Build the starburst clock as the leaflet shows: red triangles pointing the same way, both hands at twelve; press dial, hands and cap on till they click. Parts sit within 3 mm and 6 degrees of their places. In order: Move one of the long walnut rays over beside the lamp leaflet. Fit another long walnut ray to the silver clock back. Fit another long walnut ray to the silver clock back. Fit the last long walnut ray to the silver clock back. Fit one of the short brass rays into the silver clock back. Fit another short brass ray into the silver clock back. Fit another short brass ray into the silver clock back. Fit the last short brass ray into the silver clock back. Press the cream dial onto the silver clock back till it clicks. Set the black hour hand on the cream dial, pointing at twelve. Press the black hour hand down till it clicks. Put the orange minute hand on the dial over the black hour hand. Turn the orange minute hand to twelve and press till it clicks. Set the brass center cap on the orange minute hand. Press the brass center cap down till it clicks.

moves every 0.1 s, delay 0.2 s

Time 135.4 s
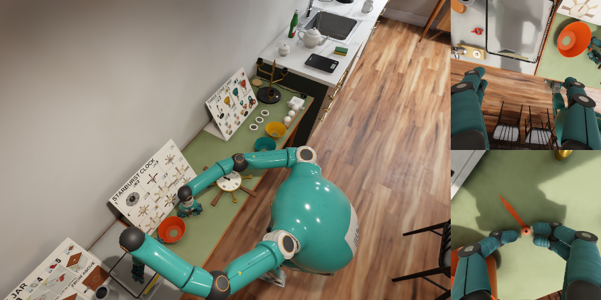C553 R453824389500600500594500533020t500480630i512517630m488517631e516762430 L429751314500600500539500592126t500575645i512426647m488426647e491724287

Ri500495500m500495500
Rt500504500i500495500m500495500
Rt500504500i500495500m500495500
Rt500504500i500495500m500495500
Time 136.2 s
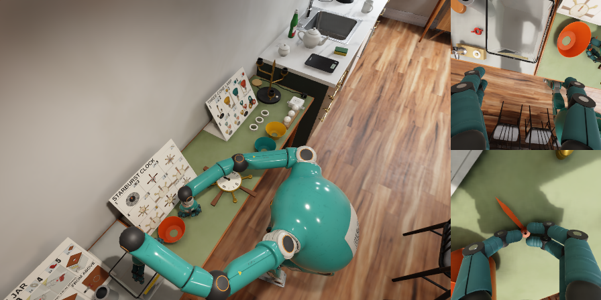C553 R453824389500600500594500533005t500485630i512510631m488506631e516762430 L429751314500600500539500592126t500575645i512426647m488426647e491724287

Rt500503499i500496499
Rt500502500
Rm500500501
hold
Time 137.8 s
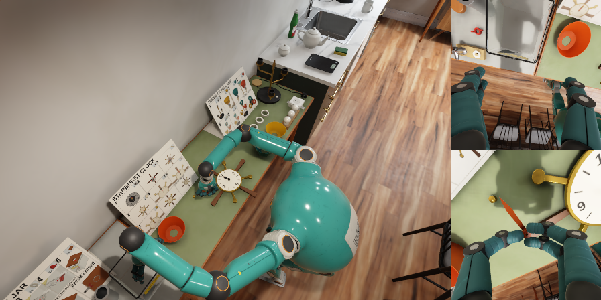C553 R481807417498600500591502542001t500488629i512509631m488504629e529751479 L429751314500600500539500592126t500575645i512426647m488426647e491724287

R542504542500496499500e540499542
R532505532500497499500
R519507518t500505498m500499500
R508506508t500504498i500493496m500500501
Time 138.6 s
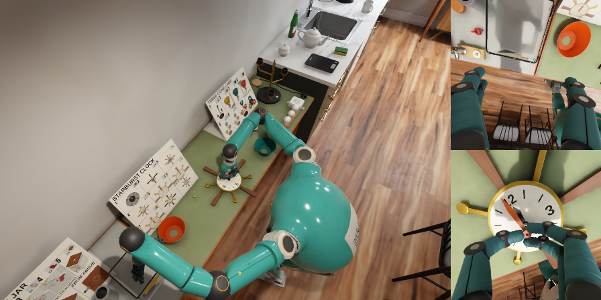C553 R505810439500600500588500548000t500489629i512509631m488503629e549752500 L429751314500600500539500592126t500575645i512426647m488426647e491724287

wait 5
R499501499500495500500
R498502498500492500500
R499502499500494500500
hold
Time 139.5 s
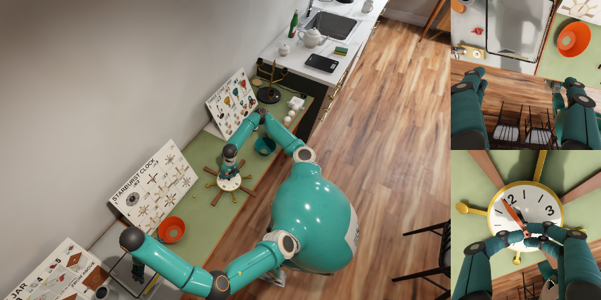C553 R505811439500600500585500552000t500489629i512509631m488503629e548753500 L429751314500600500539500592126t500575645i512426647m488426647e491724287

R500501500
hold
hold
hold
hold
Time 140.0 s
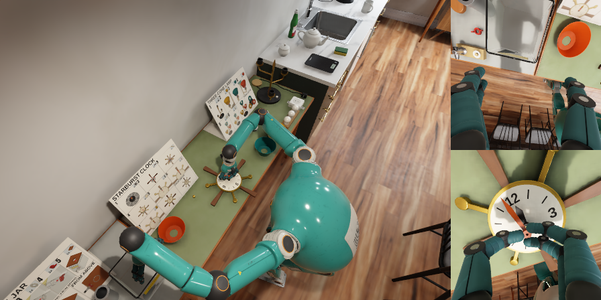C553 R504811439500600500584500555000t500489629i512509631m488503629e548753500 L429751314500600500539500592126t500575645i512426647m488426647e491724287

R501500499
hold
R500501500
R500502500
R500503500
R500503500
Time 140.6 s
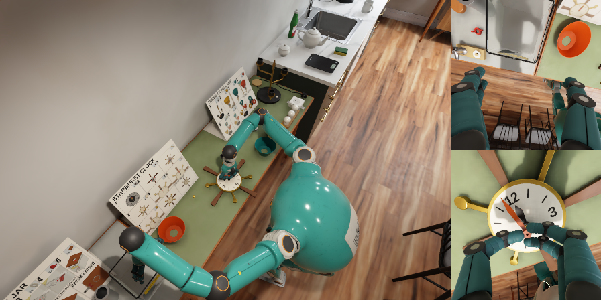C553 R505812439500600500584500555000t500489629i512509631m488503629e548753500 L429751314500600500539500592126t500575645i512426647m488426647e491724287

R500502500t500503498i500492495
R500501500
hold
hold
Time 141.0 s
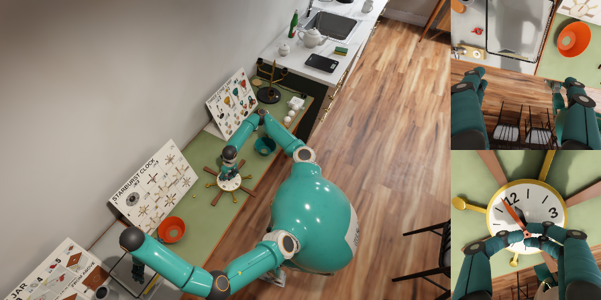C553 R505813439500600500584500555000t500489629i512509631m488503629e548754500 L429751314500600500539500592126t500575645i512426647m488426647e491724287

R500503500
R500505500
R500506500
R499505501
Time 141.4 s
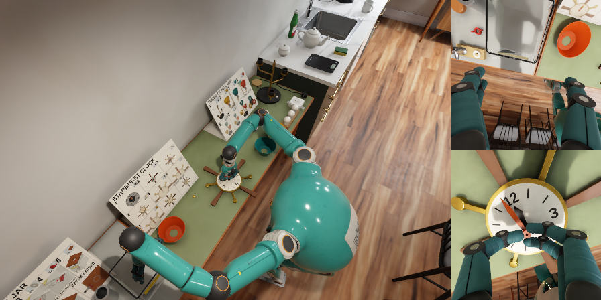C553 R505814439500600500584500555000t500488629i512508631m488503629e548754500 L429751314500600500539500592126t500575645i512426647m488426647e491724287

R499505501
R500505501t500505498
Ri500493496
Rt500506498m500499500
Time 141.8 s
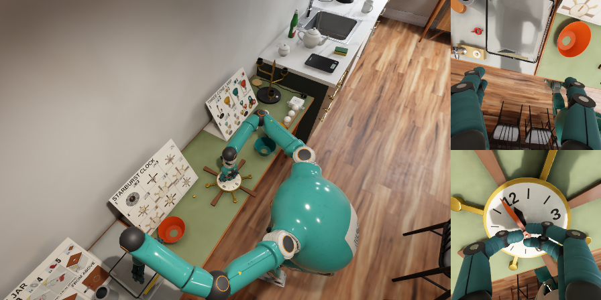C553 R505815439500600500584500555000t500488629i512507630m488503629e547755500 L429751314500600500539500592126t500575645i512426647m488426647e491724287

hold
hold
R500500501t500503499i500496498
Rt500500499i500499500m500501500
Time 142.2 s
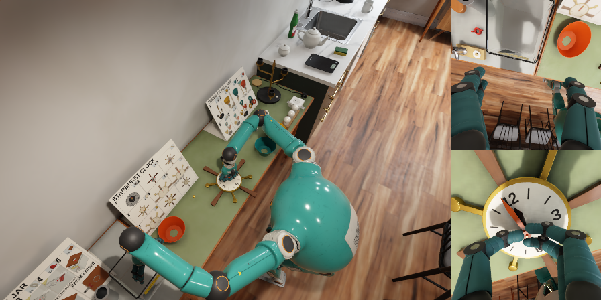C553 R505816439500600500584500555000t500489630i512507630m488503629e547755500 L429751314500600500539500592126t500575645i512426647m488426647e491724287

R500499501t500498500i500501500m500502500
Rt500497500i500503500m500503500
R499495501t500496499i500504499m500505500
R499492500t500494500i500506500m500511501
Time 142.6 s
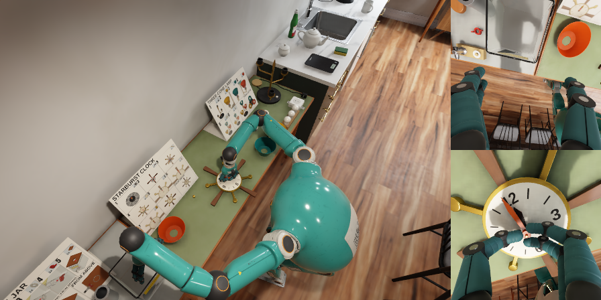C553 R505815439500600500584500555003t500486630i512509630m488504629e547755500 L429751314500600500539500592126t500575645i512426647m488426647e491724287

R500492500i500506500m500512500
R500494500t500499500m500510501
Rt500502500m500504501
Rm500500501
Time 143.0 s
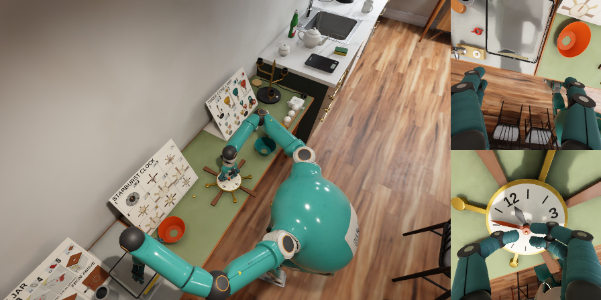C553 R505812439500600500584500555017t500481630i512515630m488515630e548754500 L429751314500600500539500592126t500575645i512426647m488426647e491724287

hold
hold
R502501498t500505500i500496501m500495500
R504501496m500495500
R503501497i500495500m500495500
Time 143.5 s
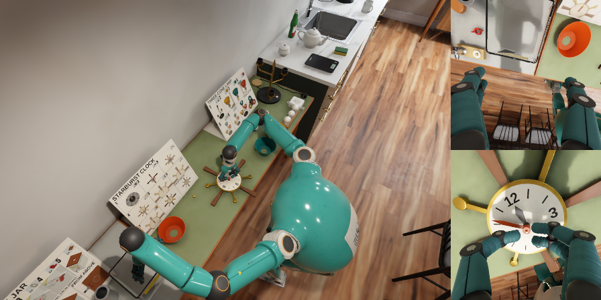C553 R505812439500600500584500555014t500484630i512515630m488515631e548754500 L429751314500600500539500592126t500575645i512426647m488426647e491724287

R501501499t500500499i500499499m500499499
R500503500t500502498i500498498m500498498
R500505500t500499500i500499500m500499500
Rt500502499i500497499m500497499
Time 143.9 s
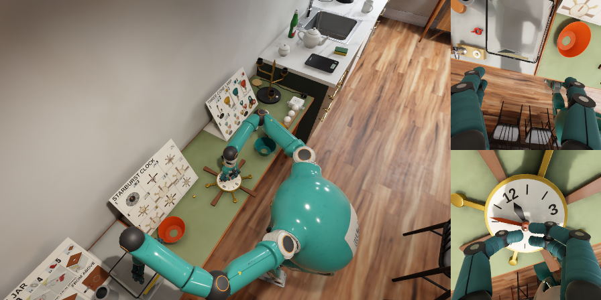C553 R506813438500600500584500555006t500488629i512512630m488511630e547754500 L429751314500600500539500592126t500575645i512426647m488426647e491724287

R500501500t500503498i500496499m500496499
Rt500505497i500495498m500495498
hold
Rt500498503i500502502m500503502
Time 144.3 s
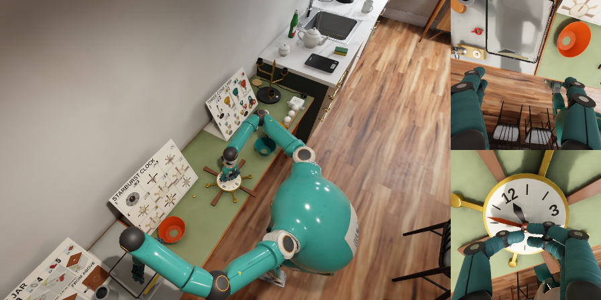C553 R506814438500600500584500555000t500491627i512508629m488507629e547755500 L429751314500600500539500592126t500575645i512426647m488426647e491724287

Rm500504502
hold
R500501500
R500502500i500502501
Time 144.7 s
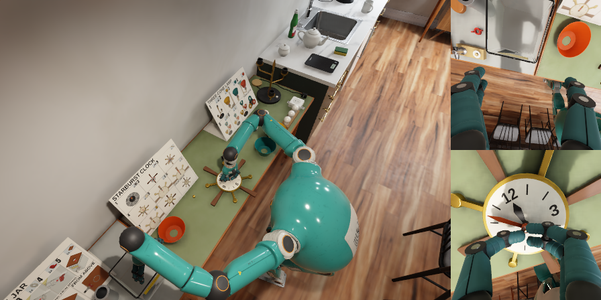C553 R506814438500600500584500555002t500490629i512509630m488509630e547755500 L429751314500600500539500592126t500575645i512426647m488426647e491724287

hold
hold
Rt500498502i500502502
R500502500
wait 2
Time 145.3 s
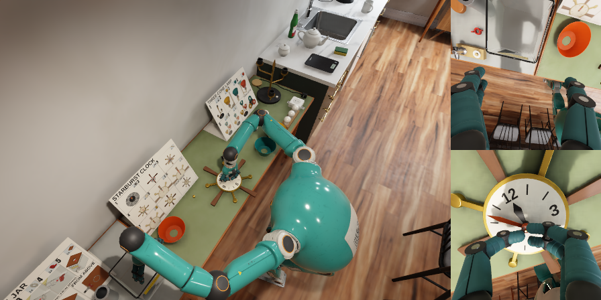C553 R506814438500600500584500555002t500490629i512509630m488510630e547755500 L429751314500600500539500592126t500575645i512426647m488426647e491724287

R500502500500504500500i500503502
R500502500500509500500
R499502500500518500500t500497502e500497500
R499502500500526500500
R499502500500530499500
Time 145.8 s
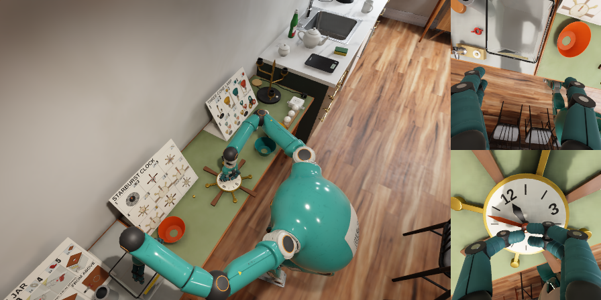C553 R506814438500600500589500546002t500490629i512509630m488510630e547754499 L429751314500600500539500592126t500575645i512426647m488426647e491724287

R499502500500530499500
R498503501500530500500t500498502i500503502
R498503501500528500500
R499503501500521499500t500498503i500503503e500498500
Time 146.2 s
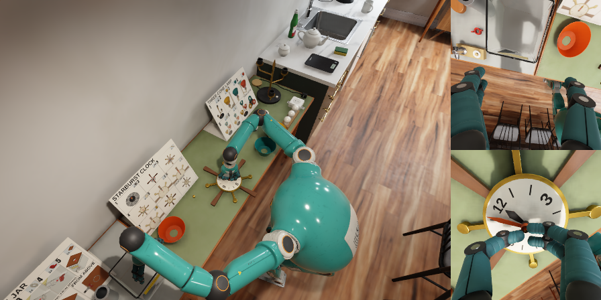C553 R505814438500600500600500504003t500489629i512509630m488510630e547754499 L429751314500600500539500592126t500575645i512426647m488426647e491725287

R500503501500513499500
hold
R500503500500502500500
Rt500497502
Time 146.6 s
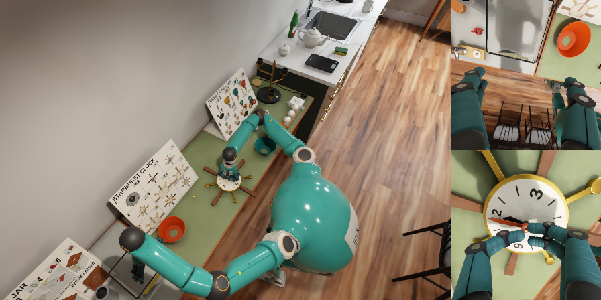C553 R505814438500600500597500477003t500490630i512510631m488510630e547753499 L429751314500600500539500592126t500575645i512426647m488426647e491724287

hold
hold
R500505501
R500506501
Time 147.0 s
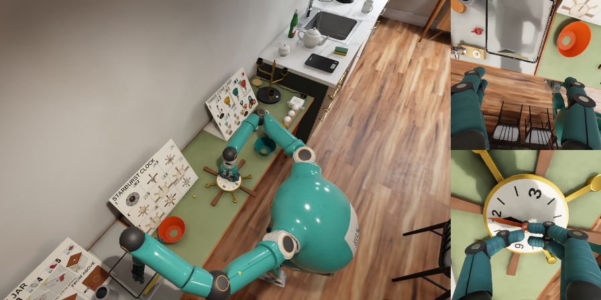C553 R505814438499600500597501476003t500489630i512510631m488510630e547753499 L429751314500600500539500592126t500575645i512426647m488426647e491725287

R500507501
R500508500
R500509500
R500509501
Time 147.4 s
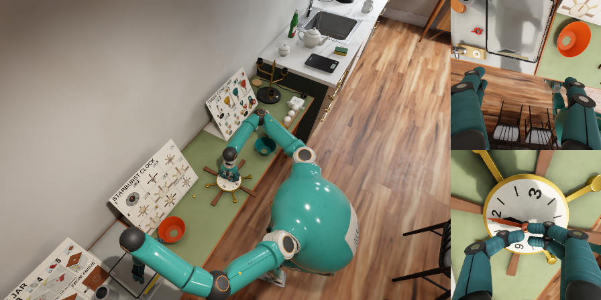C553 R505814438499600500597501476003t500489629i512510630m488510630e547753499 L429751314500600500539500592126t500575645i512426647m488426647e491724287

hold
Ri500502503
hold
Rt500497504
Rt500491504i500508504m500505501
R500502501t500483503i500517503m500512500
R500497501t500480503i500519503m500511500
R500493500t500488501i500514501
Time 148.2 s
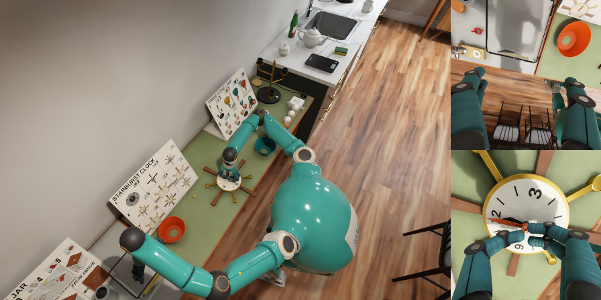C553 R505814438499600500597501476006t500488629i512510630m488512631e547753499 L429751314500600500539500592126t500575645i512426647m488426647e491725287

R500490500t500500499i500501499
R500490500t500505498i500496498
R499491500i500495498
R496492498500504500500i500497499
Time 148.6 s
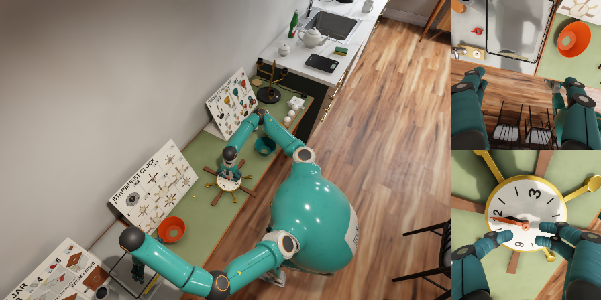C553 R505811438500600500597500476032t500474631i512526632m488521631e547752499 L429751314500600500539500592126t500575645i512426647m488426647e491725287

R491493495500509500500
R480496490500520500500
R468498485500532499500e476495478
R461499481500539499500
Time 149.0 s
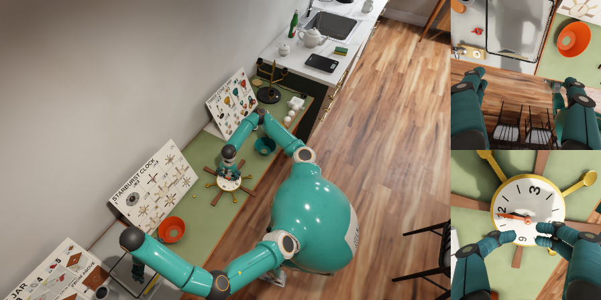C553 R501808436500600500594500466027t500477629i512522631m488521631e543750496 L429751314500600500539500592126t500575645i512426647m488426647e491724287

R457500478500543500500
R456501478500545501500
R455500479500545501500
R455503479500544501500e477501461
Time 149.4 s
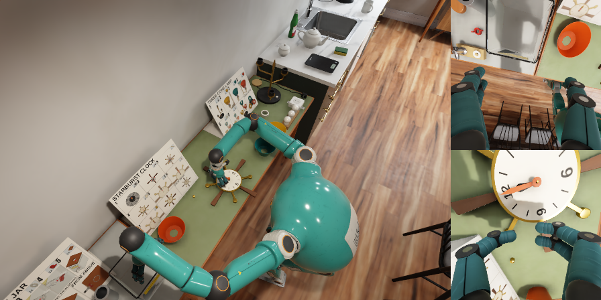C553 R484808428501600500557500418027t500477629i512522631m488521631e531750482 L429751314500600500539500592126t500575645i512426647m488426647e491724287

R456508479500544501500e478501457
R461518481500540501500
R468526485500532501500
R478524490500521501500
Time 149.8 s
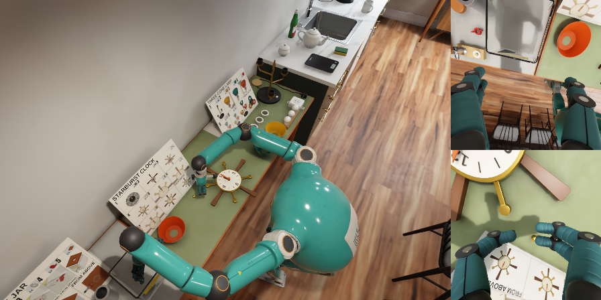C553 R464810419501600500494500400027t500477629i512522631m488521631e521752463 L429751314500600500539500592126t500575645i512426647m488426647e491724287

R488515495500511501500
hold
hold
R500500500
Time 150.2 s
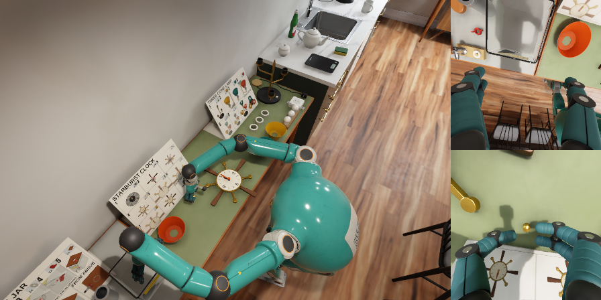C553 R456818415501600500466500406027t500477629i512522631m488521631e518756455 L429751314500600500539500592126t500575645i512426647m488426647e491724287

hold
hold
R498508501t500503500i500496500m500496500
R496514501t500504500i500495500m500495500
R497512501i500495500m500495500
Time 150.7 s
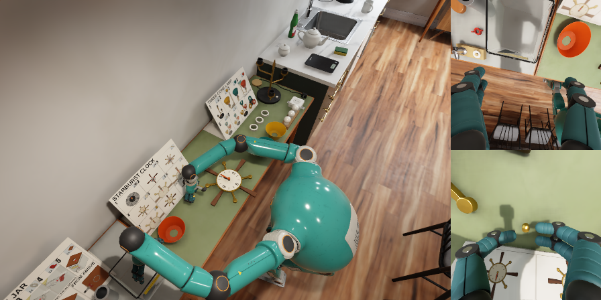C553 R456819415500600500466500406027t500477629i512522631m488521631e518757455 L429751314500600500539500592126t500575645i512426647m488426647e491724287

R499507500t500503500i500495500m500495500
R500503500t500503500i500495500m500495500
Rt500503500i500495500m500495500
Rt500504500i500495500m500495500
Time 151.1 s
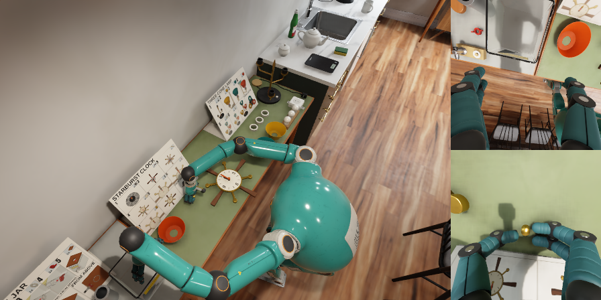C553 R455823415500600500467500406017t500481630i512516631m488515631e518760455 L429751314500600500539500592126t500575645i512426647m488426647e491724287

Rt500504500i500495500m500495500
R500500500t500504500i500495500m500495500
Rt500499500i500499500m500495500
Rt500500499i500499499m500499500
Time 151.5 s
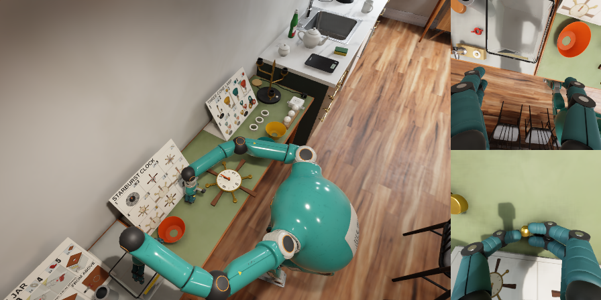C553 R455823415500600500467500406008t500485630i512511631m488510631e518759455 L429751314500600500539500592126t500575645i512426647m488426647e491724287

Rt500504497i500496497m500498498
Rt500508495i500494496m500496496
Rt500510495i500492496m500494496
R500499500
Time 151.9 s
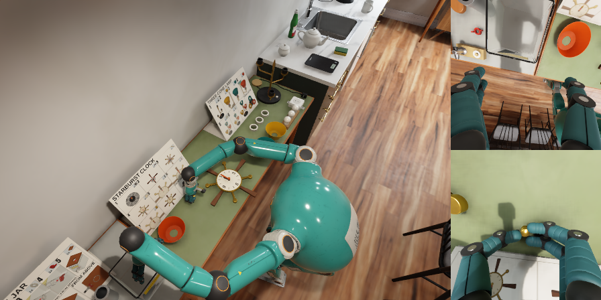C553 R455823415500600500467500406005t500486629i512510631m488506630e518759455 L429751314500600500539500592126t500575645i512426647m488426647e491724287

R502493501t500507497i500491496m500498500
R506484503t500503499i500493497m500502502
R520471510t500501499m500503502e509478526
R535463517
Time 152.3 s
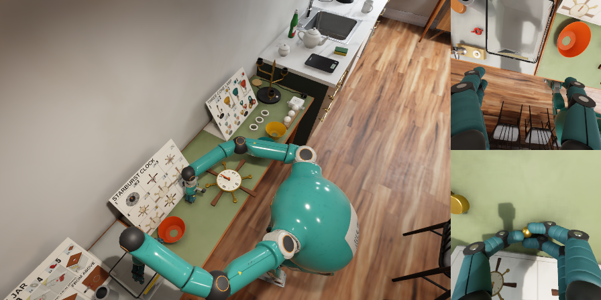C553 R456821416500600500467500406000t500489628i512511631m488502627e518758457 L429751314500600500539500592126t500575645i512426647m488426647e491724287

R549471525t500503499i500493496
R559483530t500504498i500493496m500499500
R561494531t500505497i500492495m500498499e537490554 Le500500501
R561499530t500506497
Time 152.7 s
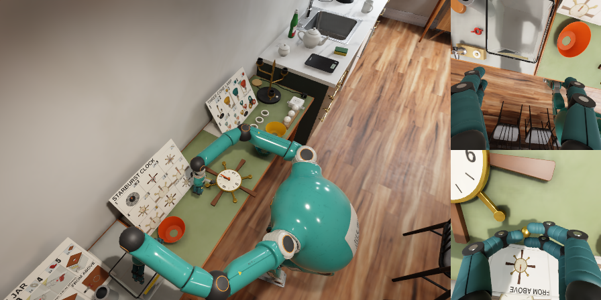C553 R473808424499600500467500406002t500487629i512510631m488504629e529748479 L429751314500600500539499592126t500575645i512426647m488426647e491724287

R556502528t500507496i500491494m500498498
R546504523t500508496i500490494m500498499
R530506514m500498499
R515506507t500507497m500499500
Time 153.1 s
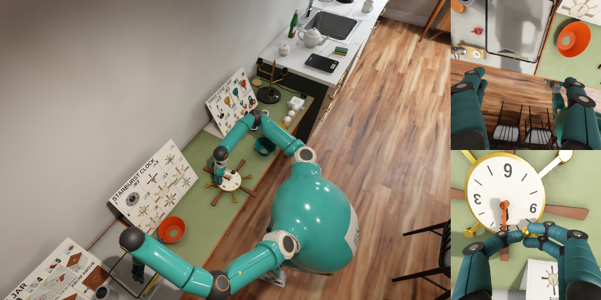C553 R498808437499600500467500406001t500488629i512510631m488502627e546746497 L429751314500600500539500592126t500575645i512426647m488426647e491724287

R505504503t500506498i500490495m500500501
Rt500502499i500492496m500503502
hold
Rm500502501
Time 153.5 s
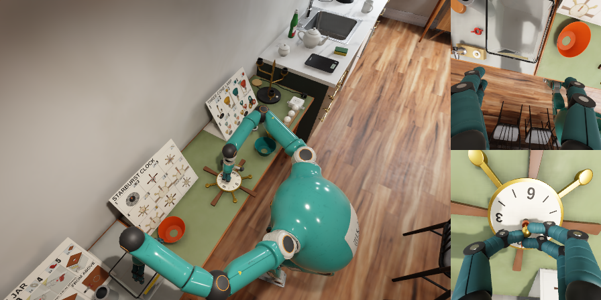C553 R504810439500600500467500406000t500489629i512511632m488501627e549747499 L429751314500600500539500592126t500575645i512426647m488426647e491724287

Rt500503499
hold
hold
hold
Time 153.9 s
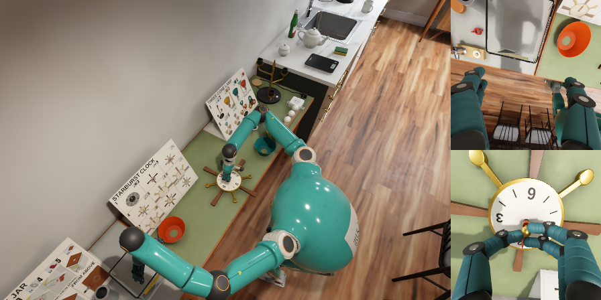C553 R504810439500600500467500406002t500488630i512510631m488503629e549747499 L429751314500600500539500592126t500575645i512426647m488426647e491724287

hold
R501501499
R501502499
R501503499
R500503500
R500503500
